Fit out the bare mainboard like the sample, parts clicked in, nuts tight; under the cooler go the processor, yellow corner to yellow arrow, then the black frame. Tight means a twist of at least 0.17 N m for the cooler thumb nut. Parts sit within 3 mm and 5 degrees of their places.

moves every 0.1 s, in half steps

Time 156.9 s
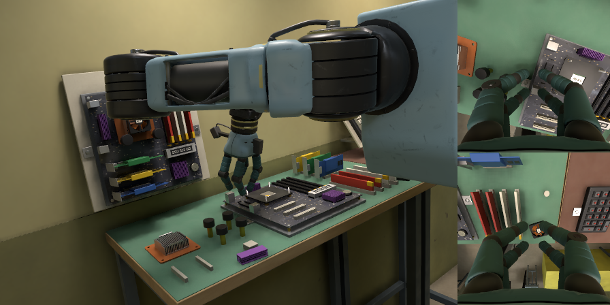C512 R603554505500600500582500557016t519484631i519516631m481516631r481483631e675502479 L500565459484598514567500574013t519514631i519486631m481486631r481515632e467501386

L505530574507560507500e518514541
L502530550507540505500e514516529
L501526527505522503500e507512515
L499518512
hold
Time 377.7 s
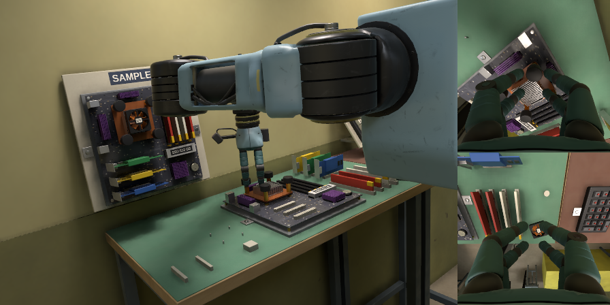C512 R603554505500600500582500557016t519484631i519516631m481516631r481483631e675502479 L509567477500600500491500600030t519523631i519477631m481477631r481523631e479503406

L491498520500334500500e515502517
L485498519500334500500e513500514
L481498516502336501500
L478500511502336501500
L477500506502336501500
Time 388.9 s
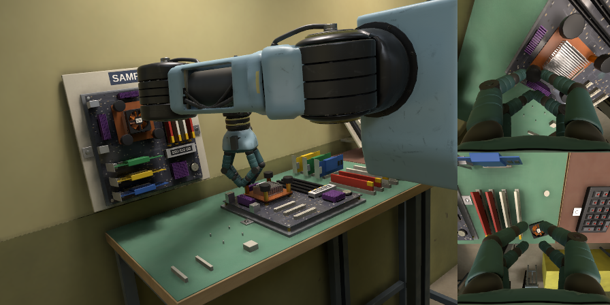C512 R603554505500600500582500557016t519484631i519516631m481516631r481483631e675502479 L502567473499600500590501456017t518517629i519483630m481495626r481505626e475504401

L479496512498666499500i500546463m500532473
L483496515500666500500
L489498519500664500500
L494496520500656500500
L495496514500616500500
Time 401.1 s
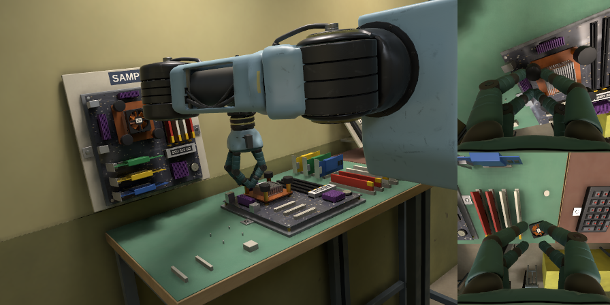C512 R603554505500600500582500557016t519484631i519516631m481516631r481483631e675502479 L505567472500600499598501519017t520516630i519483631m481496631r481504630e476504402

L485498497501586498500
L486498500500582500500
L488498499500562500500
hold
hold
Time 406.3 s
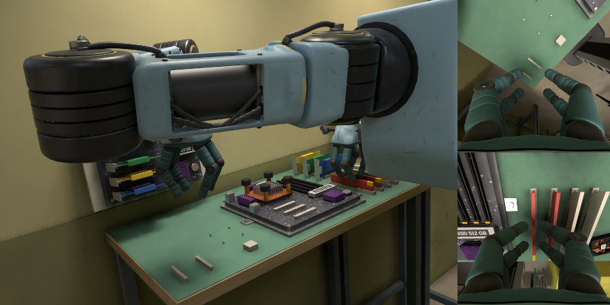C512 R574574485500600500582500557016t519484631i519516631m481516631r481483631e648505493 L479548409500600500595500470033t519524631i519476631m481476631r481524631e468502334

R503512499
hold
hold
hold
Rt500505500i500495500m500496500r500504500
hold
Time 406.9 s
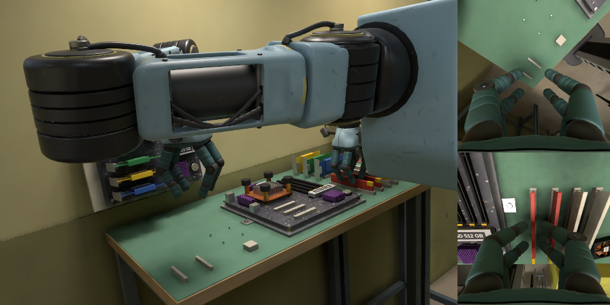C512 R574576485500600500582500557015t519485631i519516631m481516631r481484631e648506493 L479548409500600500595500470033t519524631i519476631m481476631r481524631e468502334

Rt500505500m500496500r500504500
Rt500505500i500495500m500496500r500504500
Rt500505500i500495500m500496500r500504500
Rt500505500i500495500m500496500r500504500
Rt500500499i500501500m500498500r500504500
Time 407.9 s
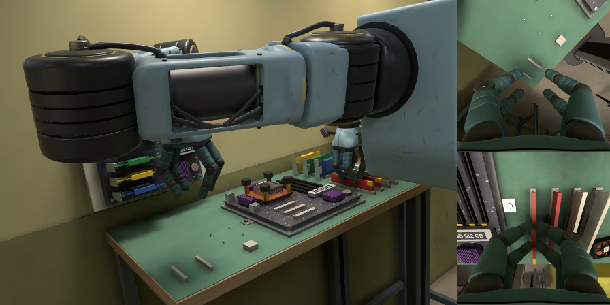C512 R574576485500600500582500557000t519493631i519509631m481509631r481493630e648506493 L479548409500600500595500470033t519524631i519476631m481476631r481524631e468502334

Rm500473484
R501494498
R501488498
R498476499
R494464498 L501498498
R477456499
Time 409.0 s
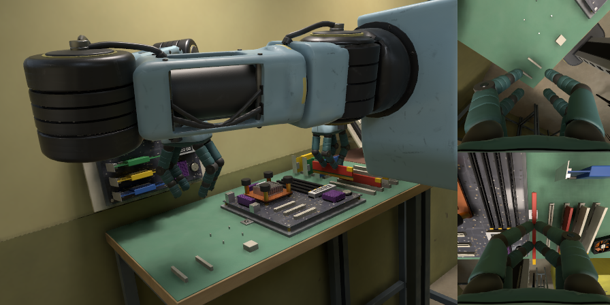C512 R559564486501600500582500557000t519493631i519509631m481509631r481493630e634502496 L479547409500600500595500470033t519524631i519476631m481476631r481524631e468502334

R367492496e366492493
R379504496
R403512496
R429516497
R460516499
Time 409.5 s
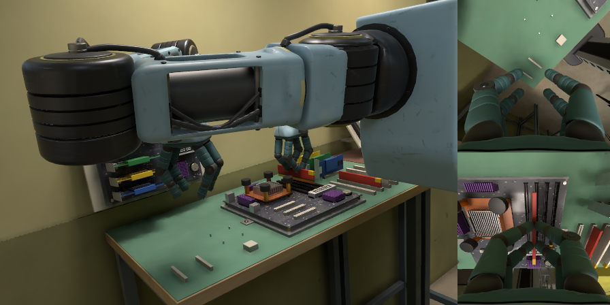C512 R536565485501600500582499557000t519493631i519509631m481509631r481493630e611502494 L479547409500600500595500470033t519524631i519476631m481476631r481524631e468502334

R481514499
R496510499
hold
Rt500519489r500524485
hold
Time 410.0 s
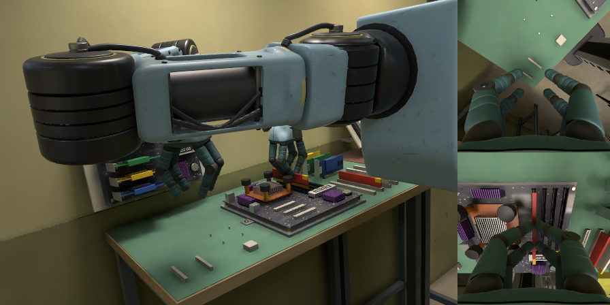C512 R533567485500600500582500557000t519493631i519509631m481509631r481493630e609503493 L479547409500600500595500470033t519524631i519476631m481476631r481524631e468502334

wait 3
R502500501t500527482i500461469m500463471r500535473
R502502501500498500500t500534474i500454456m500456458r500543460
R503504502t500534473i500453454m500455457r500543459
R503508502
R503512502i500453453m500455456
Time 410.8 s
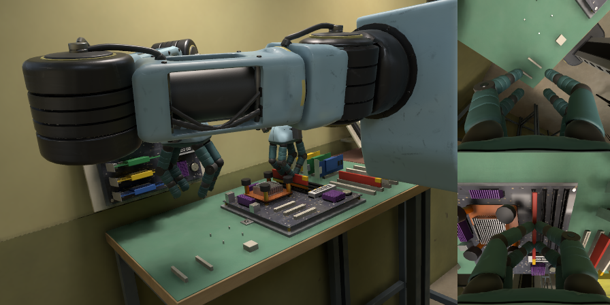C512 R533568485500600500582500557000t519494630i519509631m481508630r481493630e609504493 L479547409500600500595500470033t519524631i519476631m481476631r481524631e468502334

R502516501
R500518500
R501520498
R501526498
R501532498
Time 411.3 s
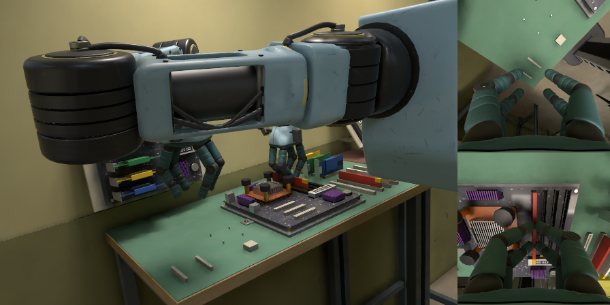C512 R533570486500600501582500557000t519494630i519509631m481508630r481493630e608505493 L479547409500600500595500470033t519524631i519476631m481476631r481524631e468502334

R501534498t500533474i500453454r500543457
R503536499
hold
hold
hold
R502518501t500529479i500457462m500459464r500539466
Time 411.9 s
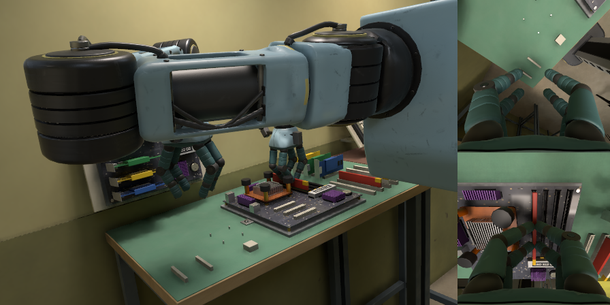C512 R533571485500600501582500557000t519494630i519509631m481508630r481494629e608505493 L479547408500600500595500470033t519524631i519476631m481476631r481524631e468502334

R502510501t500526483i500460469m500462470r500535472
R502502501t500524485i500463473m500465474r500532476
R502494501t500522487i500465476m500467477r500530479
Rt500521488i500467478m500469479r500529481
R501494498499498502500i500468480m500470481r500528482
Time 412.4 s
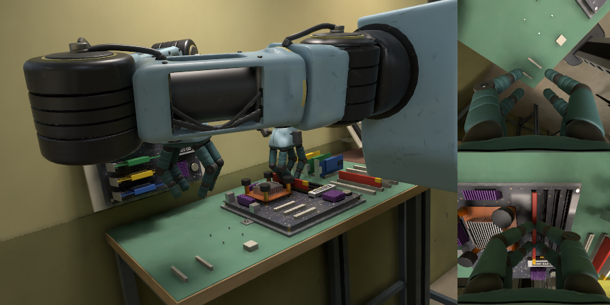C512 R533571485500600500582500557000t519493630i519509631m481508630r481493630e608505493 L479547409500600500595500470033t519524631i519476631m481476631r481524631e468502334

Rt500520489i500469481m500471482r500527483
Ri500470481m500472482
Rt500519489r500526483
Rt500519490i500470482m500473483
R500492500t500510495i500484492m500485493r500514493
R500486500t500501500i500499500m500499500r500501500
R504476501t500498500i500502500m500502500r500498500
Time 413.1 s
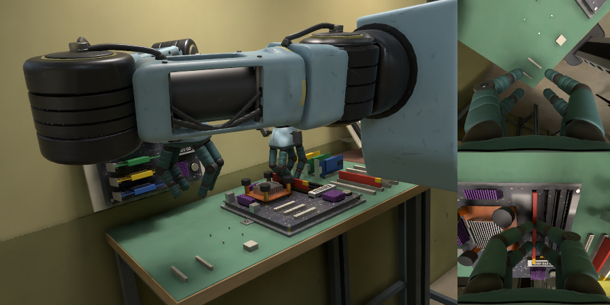C512 R533570485500600500581500558001t519493631i519510632m481509631r481492631e608505493 L479547409500600500595500470033t519524631i519476631m481476631r481524631e468502334

R509464501t500496500i500504500m500504500r500496500
R525458503t500492500i500506499m500506499r500493500
R544458506500502500500m500505500
R572464511i500503499
R601474516i500501500m500502500
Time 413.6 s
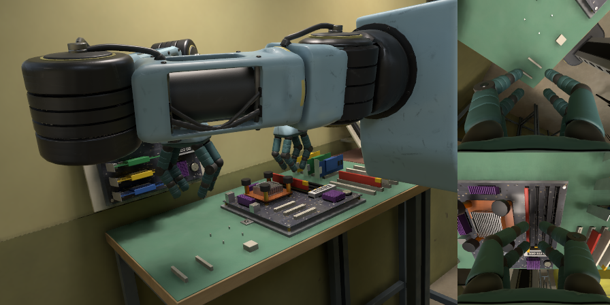C512 R538563486499600500582500558015t519485631i519516631m481515631r481485631e614502495 L479547409500600500595500470033t519524631i519476631m481476631r481524631e468502334

R622486521t500499500r500499500
R635498523
R642510523
R645520522
R641528522
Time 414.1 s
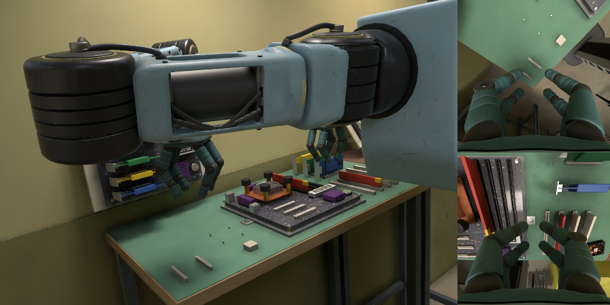C512 R563563491499600500582501557016t519484631i519516631m481516631r481485631e640502495 L479547409500600500595500470033t519524631i519476631m481476631r481524631e468502334

R634534520e624510464
R617536517
R595536514
R566530509
R541520504
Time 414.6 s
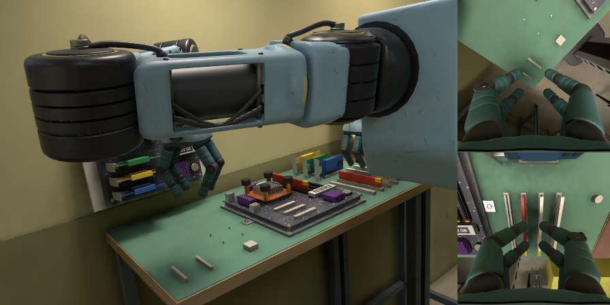C512 R585569494499600500582501557016t519484631i519516631m481516631r481485631e661504488 L479547409500600500595500470033t519524631i519476631m481476631r481524631e468501334

R522512500
hold
R503502499500502500500
hold
hold
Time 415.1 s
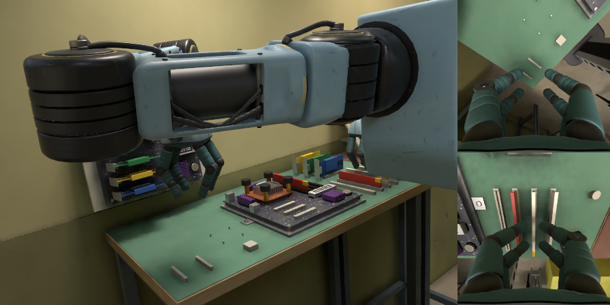C512 R587571495500600500582500557016t519484631i519516631m481516631r481485631e663505487 L479547409500600500595500470033t519524631i519476631m481476631r481524631e468501334

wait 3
R501502498
R502504497
R502512497
R502518497
R501522498
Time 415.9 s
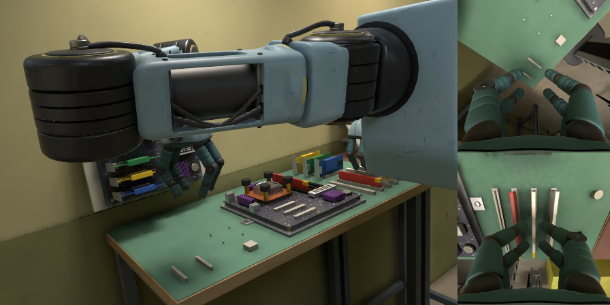C512 R587572494500600500582500557016t519484631i519516631m481516631r481485631e663505487 L479547409500600500595500470033t519524631i519476631m481476631r481524631e468501334

R503522499501500498500
R503516499
R501510498
R501506498
hold
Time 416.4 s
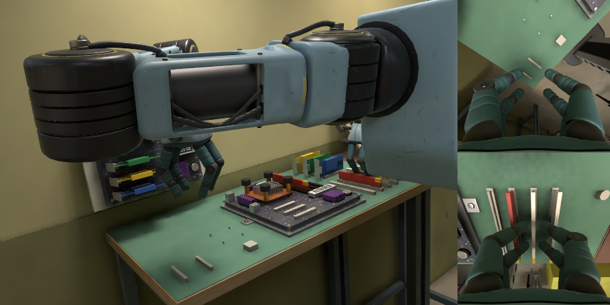C512 R587576494500600500582500557016t519484631i519516631m481516631r481485631e662506488 L479547409500600500595500470033t519524631i519476631m481476631r481524631e468501334

hold
hold
Rt500504500i500495500m500496500r500504500
hold
Rt500504500i500495500m500496500
Rt500504500i500495500m500496500r500504500
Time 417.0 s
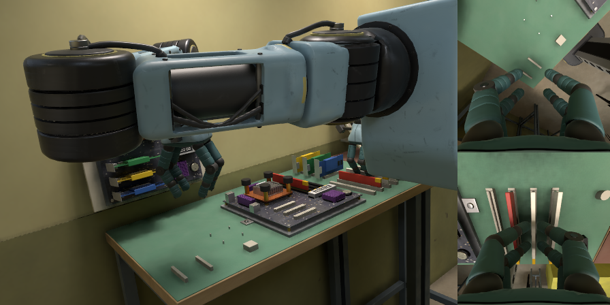C512 R587576495500600500582500557008t519488631i519512631m481513631r481488631e662506488 L479547409500600500595500470033t519524631i519476631m481476631r481524631e468501334

Rt500504500i500495500m500496500r500504500
Rt500504500i500495500m500496500r500504500
Rt500499500i500500499m500496500r500502500
Rt500503499i500493497m500495498r500505498
Rt500511495i500482491m500485492r500515492
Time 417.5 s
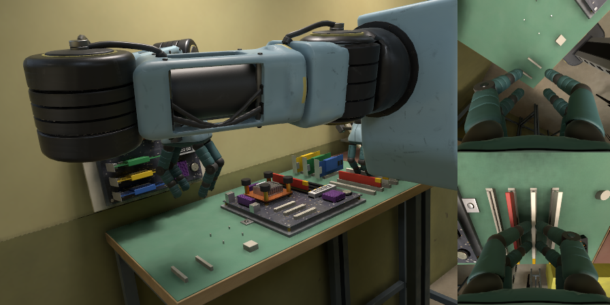C512 R587576494500600500582500557004t519490631i519510631m481509631r481490631e662506488 L479547409500600500595500470033t519524631i519476631m481476631r481524631e468501334

Rt500518491i500474485m500476486r500525486
R501498498t500518490i500472483m500475484r500527484
R501492498m500475485
R501486498
R499474497
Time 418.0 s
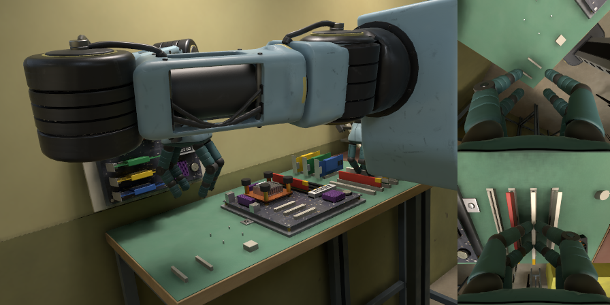C512 R587575495500600500582500557000t519492630i519508631m481508630r481492630e662506488 L479547409500600500595500470033t519524631i519476631m481476631r481524631e468501334

R495464497
R479452495499500502500
R460442494
R434436491498500503500
R411436487498500503500e424474533
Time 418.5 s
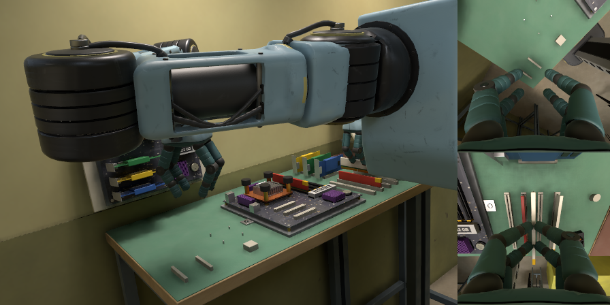C512 R582566494499600500582501557000t519492630i519508631m481508630r481492630e658504490 L479547409500600500595500470033t519524631i519476631m481476631r481524631e468501334

R390448483497500505500
R377464481497500505500
R367488478497500505500
R364508479497500508500
R368524479497500508500
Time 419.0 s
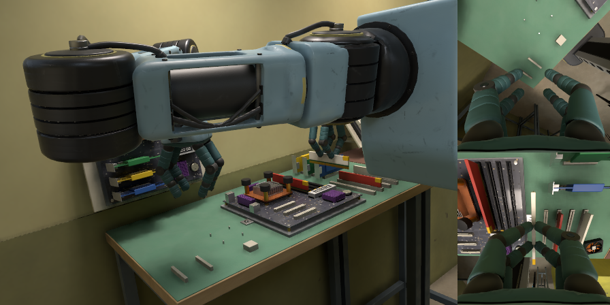C512 R558560491497600497582504557000t519492630i519508631m481508630r481492630e636501496 L479547409500600500595500470033t519524631i519476631m481476631r481524631e468501334

R379532482
R403532486498500506500
R428530489
R457524492
R479518495
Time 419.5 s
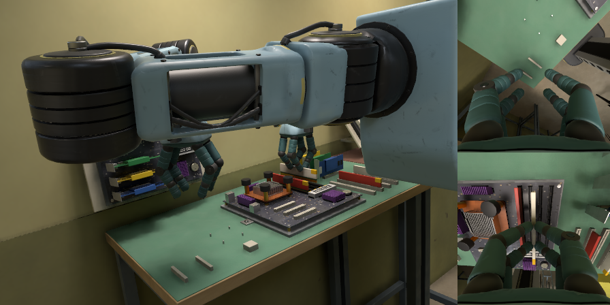C512 R539566488495600495582507557000t519492630i519508631m481508630r481492630e618504496 L479547409500600500595500470033t519524631i519476631m481476631r481524631e468501334

R492512497
hold
hold
hold
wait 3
Rt500525484i500462470m500464472r500537471
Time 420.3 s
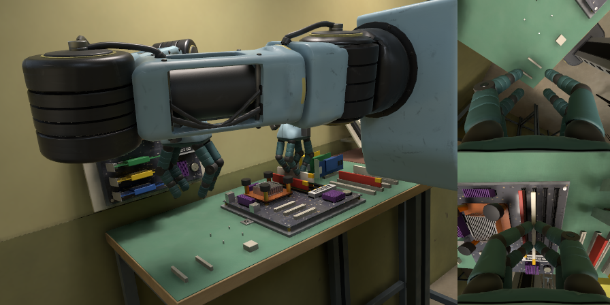C512 R538567488494600496582508557000t519492630i519508631m481508630r481492630e617505495 L479547409500600500595500470033t519524631i519476631m481476631r481524631e468501334

R502500501t500532476i500455457m500457459r500544458
R503504502i500455456m500456458r500544457
R502506504499500502500i500455455m500456457
R503510502
R502514501
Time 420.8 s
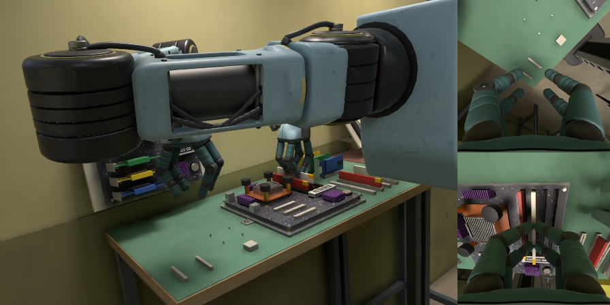C512 R538568488493600495582508557000t519493630i519507631m481508630r481493630e617505495 L479547409500600500595500470033t519524631i519476631m481476631r481524631e468501334

R503518499
R503522499
R503524499e496502499
R503530499e491506499
R503532499
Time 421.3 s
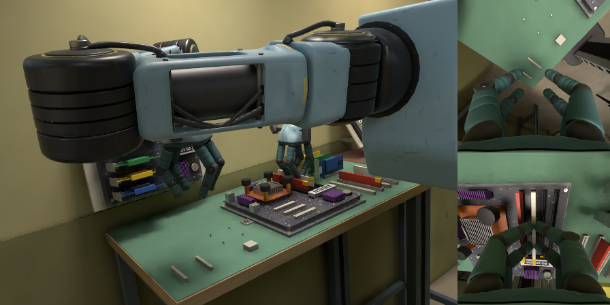C512 R538570489493600496582509557000t519493629i519507630m481508630r481493630e617506495 L479547409500600500595500470033t519524631i519476631m481476631r481524631e468502334

R501532498
R503532499
R503526499
hold
hold
R503518499t500530478i500456459m500458461r500542461
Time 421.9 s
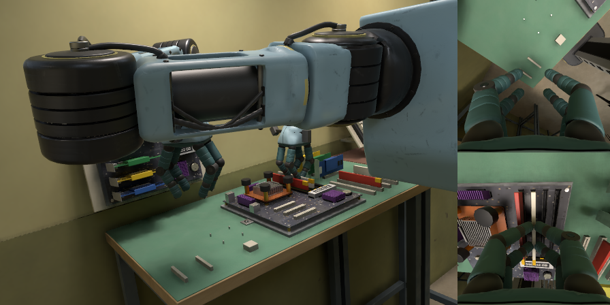C512 R538571489493600495582509556000t519493629i519507630m481507630r481493630e617506495 L479547409500600500595500470033t519524631i519476631m481476631r481524631e468502334

R503510499t500526483i500460467m500462469r500538469
R503502499t500523486i500463472m500465474r500534474
R503494499t500521487i500466475m500468477r500532477
Rt500520489i500468478m500470480r500530480
R501494498t500519490i500469480m500471481r500529481
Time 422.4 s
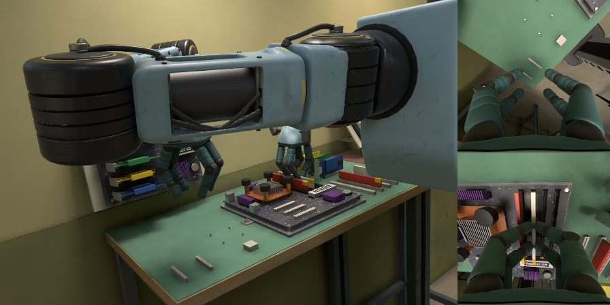C512 R538571489493600495582508557000t519492630i519508630m481508630r481492630e617506495 L479548409500600500595500470033t519524631i519476631m481476631r481524631e468502334

Ri500470481m500472482r500528482
Rt500518491i500471482m500473483r500527483
hold
Ri500472483m500474484r500526484
Rt500500499i500505499m500505499r500501500
Rr500500499
R503496499r500501500
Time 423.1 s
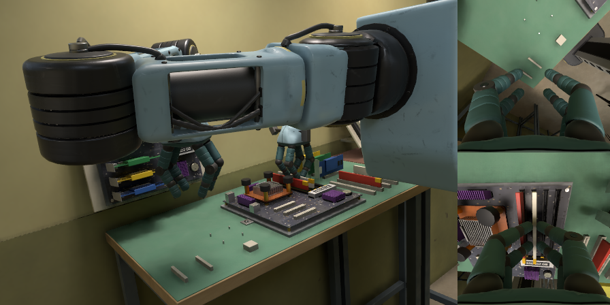C512 R537571488493600495582508557005t519491629i519512630m481512630r481492630e617506495 L479547409500600500595500470033t519524631i519476631m481476631r481524631e468502334

Rt500501500i500505499m500504499r500501500
Ri500503500m500503500r500501500
Ri500501501m500501501
hold
hold
Ri500499500
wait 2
R504492501
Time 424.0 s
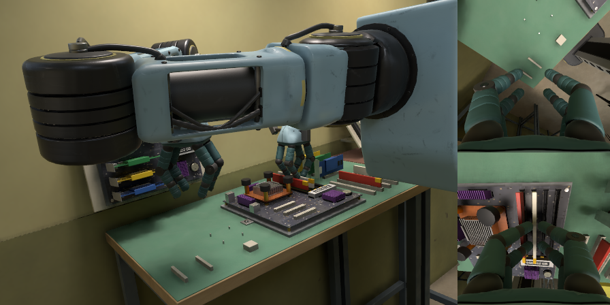C512 R537570488493600495582508557007t519492630i519514631m481514630r481491631e617506495 L479547409500600500595500470033t519524631i519476631m481476631r481524631e468502334

R507486500
R520476502
R537468506501500498500
R567466512
R595468517502500497500
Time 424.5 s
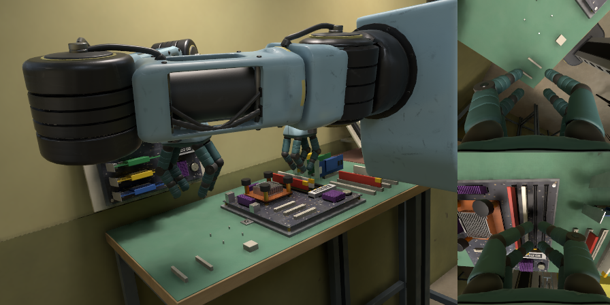C512 R544566490494600496582508557006t519492630i519514631m481514630r481492630e622504496 L479547409500600500595500470033t519524631i519476631m481476631r481524631e468502334

R621478523503500495500m500500501
R640486526
R649498527502500494500
R653508528502500494500
R652520527503500492500
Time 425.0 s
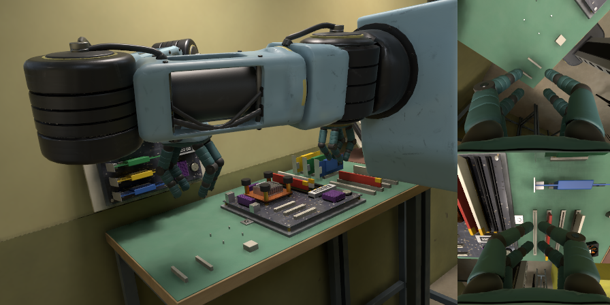C512 R571564495496600498582504557006t519492630i519514631m481514631r481492630e646503494 L479547409500600500595500470033t519524631i519476631m481476631r481524631e468502334

R645528525503500492500
R628532523
R605532517502500494500
R574526512
R546518507
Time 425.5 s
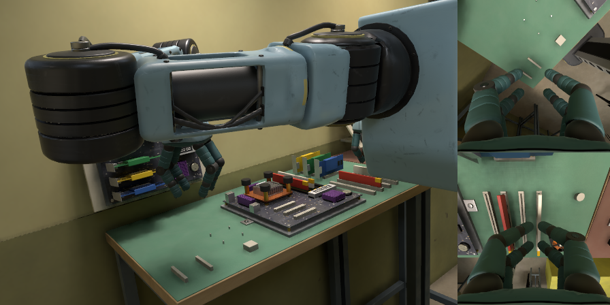C512 R592570499499600499582501557006t519492630i519514631m481514631r481492630e667505485 L479547409500600500595500470033t519524631i519476631m481476631r481524631e468502334

R524510504
R512506501
hold
hold
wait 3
R499502497t500492502i500502501m500502500r500492501
